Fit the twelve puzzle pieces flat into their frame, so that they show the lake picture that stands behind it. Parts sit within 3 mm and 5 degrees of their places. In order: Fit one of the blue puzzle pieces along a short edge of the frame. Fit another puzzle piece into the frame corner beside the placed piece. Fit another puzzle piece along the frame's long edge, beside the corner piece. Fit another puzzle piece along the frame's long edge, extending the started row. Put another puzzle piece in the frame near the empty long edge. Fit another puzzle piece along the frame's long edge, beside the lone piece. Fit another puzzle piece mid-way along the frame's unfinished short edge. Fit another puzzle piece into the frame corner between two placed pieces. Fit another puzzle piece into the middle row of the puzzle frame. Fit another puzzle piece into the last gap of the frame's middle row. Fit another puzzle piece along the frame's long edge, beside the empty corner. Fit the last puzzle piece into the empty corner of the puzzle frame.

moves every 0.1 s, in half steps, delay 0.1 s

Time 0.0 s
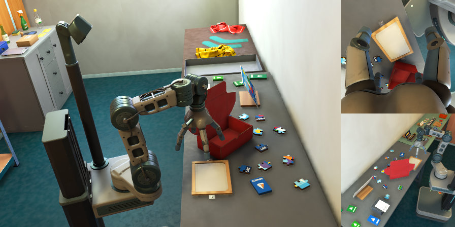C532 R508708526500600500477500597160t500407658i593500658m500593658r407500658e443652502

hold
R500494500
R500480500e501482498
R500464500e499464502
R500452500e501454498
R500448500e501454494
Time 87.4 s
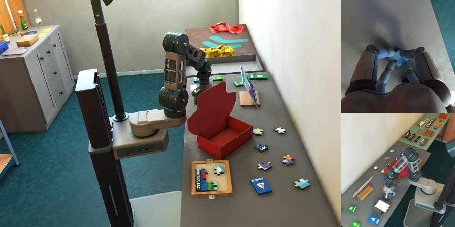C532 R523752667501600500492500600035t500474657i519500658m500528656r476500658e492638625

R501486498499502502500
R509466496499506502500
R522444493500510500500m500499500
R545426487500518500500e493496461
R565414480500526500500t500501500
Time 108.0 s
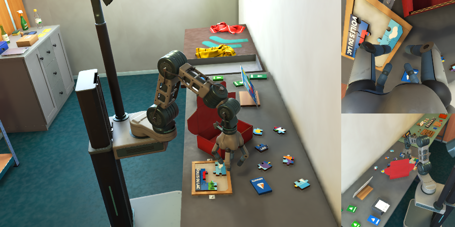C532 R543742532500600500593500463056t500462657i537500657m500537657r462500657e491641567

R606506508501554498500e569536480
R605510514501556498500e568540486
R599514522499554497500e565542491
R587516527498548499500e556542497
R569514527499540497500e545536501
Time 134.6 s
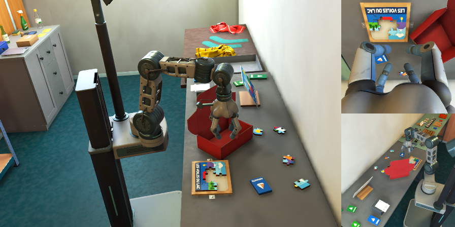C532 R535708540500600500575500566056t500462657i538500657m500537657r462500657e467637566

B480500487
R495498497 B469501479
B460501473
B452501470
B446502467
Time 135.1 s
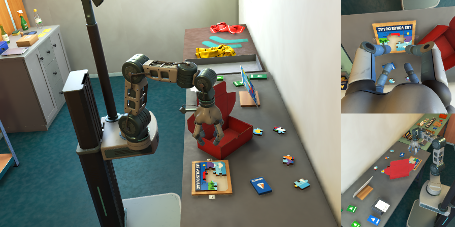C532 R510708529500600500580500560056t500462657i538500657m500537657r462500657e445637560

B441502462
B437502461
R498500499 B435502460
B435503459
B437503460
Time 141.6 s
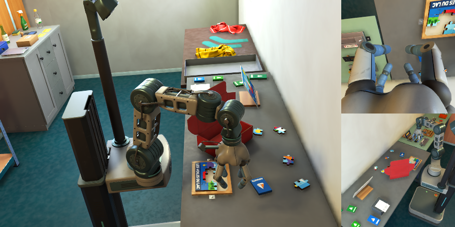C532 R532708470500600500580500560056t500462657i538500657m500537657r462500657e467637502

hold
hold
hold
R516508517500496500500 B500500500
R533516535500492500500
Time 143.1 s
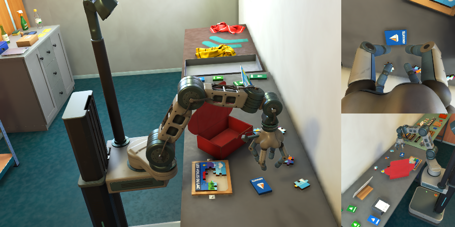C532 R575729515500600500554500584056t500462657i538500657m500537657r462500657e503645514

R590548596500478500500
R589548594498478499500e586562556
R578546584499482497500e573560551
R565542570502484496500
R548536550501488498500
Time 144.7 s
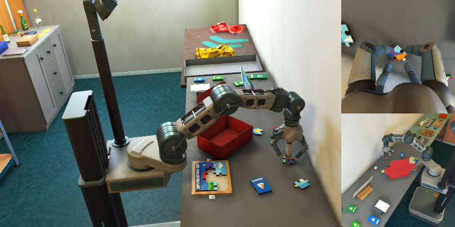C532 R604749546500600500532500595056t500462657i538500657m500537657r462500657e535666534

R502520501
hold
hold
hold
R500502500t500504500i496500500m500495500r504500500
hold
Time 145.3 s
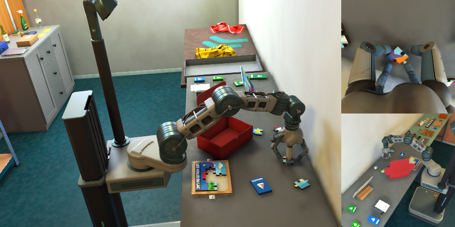C532 R604753546500600500531500595055t500463657i537500657m500537657r463500657e536668535

Rt500504500m500499500r504500500
Rt500505500i496500501m500501500r504500501
Rt500505500i496500501r504500501
Rt500506499i496500500r504500500
Rt500506500i495500500r506500500
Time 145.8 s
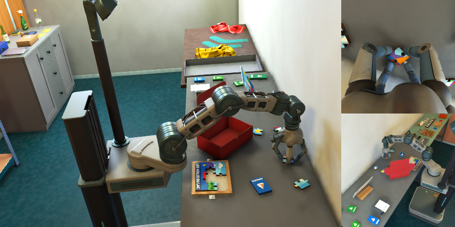C532 R604753546500600500532500595053t500467658i531500658m500538658r469500658e536668535

Rt500506500i494500500r506500500
Rt500499500r505500500
R500504500500500500500t500499500i495500500r506500500
Ri494500500r506500500
Ri494500500r506500500
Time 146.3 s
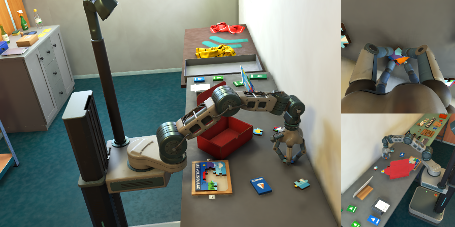C532 R604753546500600500532500595049t500469658i525500658m500538658r476500658e536668535

R500504500i494500499r507500499
Ri493500499r508500499
Ri499500500r504500500
Rt500504498i494500497m500494498r506500497
Rt500506498i491500496m500491498r509500496
Rm500492498
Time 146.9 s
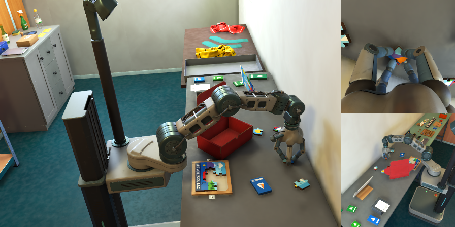C532 R605752546500600500532500595046t500469657i522500658m500534657r479500658e536668535

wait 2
R500498500
R497490501
R494474499500506500500
R483462498500518500500
R464460495500536500500
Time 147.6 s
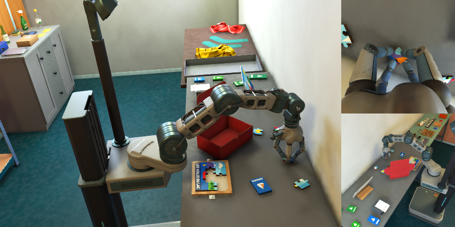C532 R603748546500600500537500593046t500469658i522500658m500534657r479500658e534665534

R446464492500554500500
R431468489500568500500
R425472488500576500500
R421478488501578503500
R419484487501578503500
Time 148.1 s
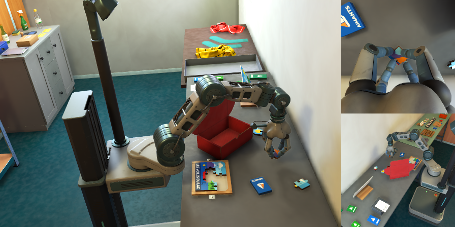C532 R585740543501600500584500554046t500469658i522500658m500534657r479500658e518651530

R417494486502578501500
R414500487502576501500e434470475
R414502487501576503500e436474476
R416502488501578503500e437474478
R417500491501578503500
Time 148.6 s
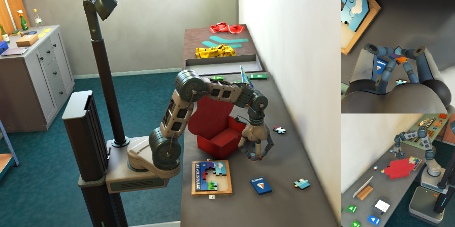C532 R564739540501600500600499492046t500469658i522500658m500534657r479500658e503643525

R416500488500576500500
R416500488500576500500
R416502488501578503500
R418506489501578503500
R419510492502578501500
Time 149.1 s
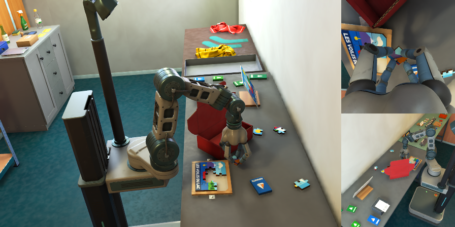C532 R542740537500600500569500428046t500469658i522500658m500534657r479500658e484637520

R421512493502578501500
R423514492501576503500
R431516494499568502500e454500472
R442518495500558500500
R457520496502540501500
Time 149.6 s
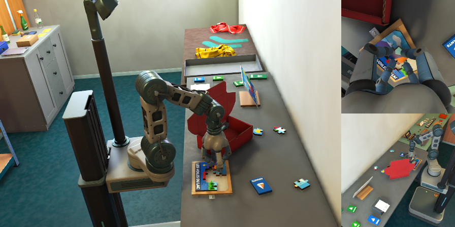C532 R520744535501600499504499400046t500469658i522500658m500534657r479500658e467636513

R479524501502524501500
R491518500
R494508499500504500500
hold
hold
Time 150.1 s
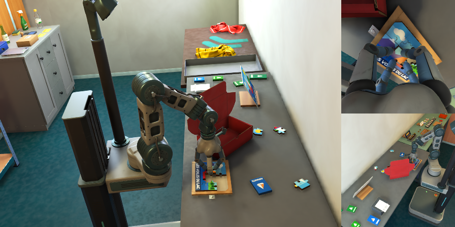C532 R517748535501600500493500400046t500469658i522500658m500534657r479500658e466636512

R500502500
hold
R500500500
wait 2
R498500499
R497502496500498500500
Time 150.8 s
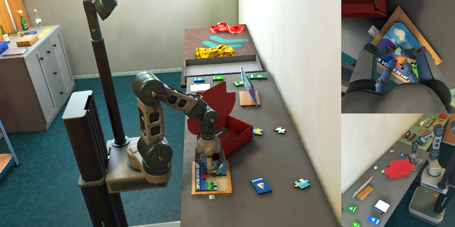C532 R517748535500600500493500400046t500469658i522500658m500534657r479500658e467636513

R499506497
R500508500500498500500
R500508500
R500508500
hold
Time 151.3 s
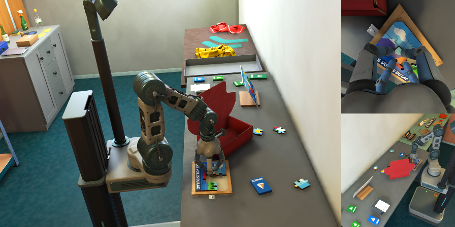C532 R516749535500600500494500400046t500469658i522500658m500534657r479500658e467636513

R500502500
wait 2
Rt500505498m500495498r508500496
Rt500502499i497500497m500497499r502500497
Rt500497500i508500499m500501500r491500499
Rt500493500i515500499m500504500r483500499
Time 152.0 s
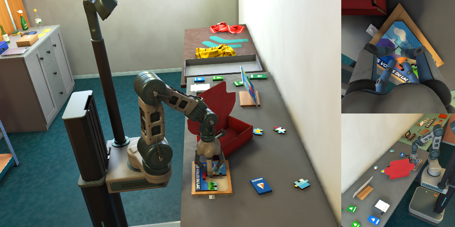C532 R516750534500600500494500400046t500469657i522500658m500534657r479500658e468636513

Rt500492500i516500500m500505500r483500500
Rt500495500m500504500
Ri505500500r495500500
hold
hold
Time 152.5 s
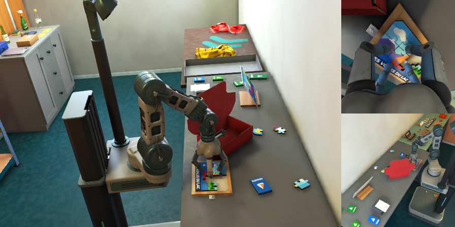C532 R516750534500600500494500400058t500462657i538500657m500538657r462500657e468636513

R500498500
R500496500
R500490500
R504480500
R523462503500498500500
R546448506499494502500
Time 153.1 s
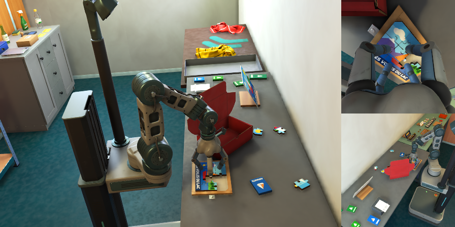C532 R518745535501600500495500400058t500462657i538500657m500538657r462500657e466635512

R578442516499490502500
R601446527500486500500e562510523
R613462547500484500500
R612480563500482500500
R611498580500482500500
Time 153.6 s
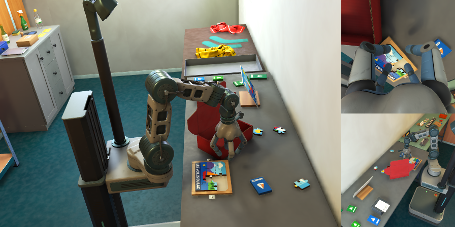C532 R541734542500600500506500400058t500462657i538500657m500538657r462500657e478637517

R605508588498484499500
R601510591499484497500
R601510591501484498500
R604510590501482498500e593548569
R602510589501482498500e590554569
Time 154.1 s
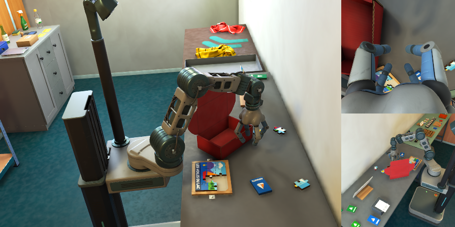C532 R572735568499600500523500403058t500462657i538500657m500538657r462500657e511648538

R599514592499482497500e586556578
R597522595500482496500e585562584
R593528598501482498500e582574585
R590530592501484498500
R579530582501486498500
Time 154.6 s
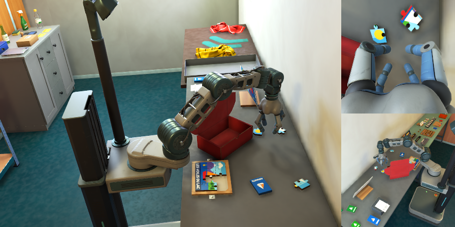C532 R595740590499600500537500407058t500462657i538500657m500538657r462500657e530662555

R567530571502486496500
R548528550500490496500
R533526533499494497500
R518518518
R507508508501498498500
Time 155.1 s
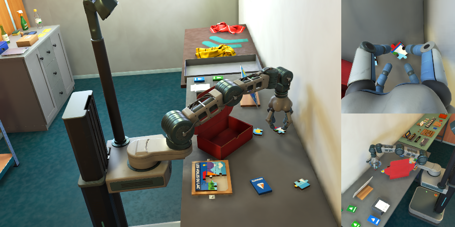C532 R609747604499600500546500411058t500462657i538500657m500538657r462500657e543680573

hold
R500500500
hold
hold
R501512498
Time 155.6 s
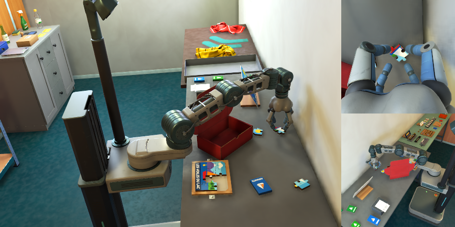C532 R609748605500600500546500411058t500462657i538500657m500538657r462500657e544682574

R504524497
R504526497
R503520499
R500510500
hold
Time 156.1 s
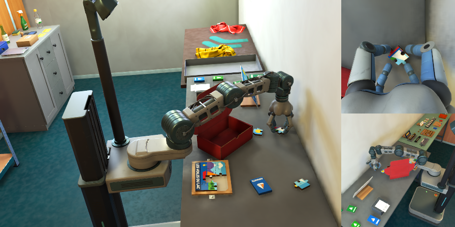C532 R610753604500600500546500411058t500462657i538500657m500538657r462500657e544684574

hold
Ri496500500m500496500r504500500
hold
Ri496500500r504500500
Ri496500500m500502500r504500500
Ri496500500r504500500
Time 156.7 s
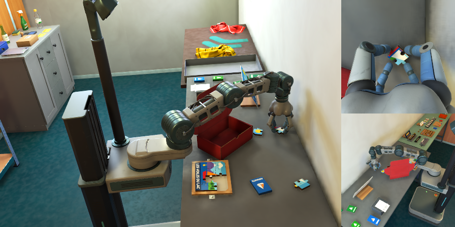C532 R610753604500600500546500411056t500461657i534500657m500536657r466500657e544684574

Ri496500500r504500500
Ri496500500r504500500
Ri496500500r504500500
Ri496500500r504500500
Ri496500500r504500500
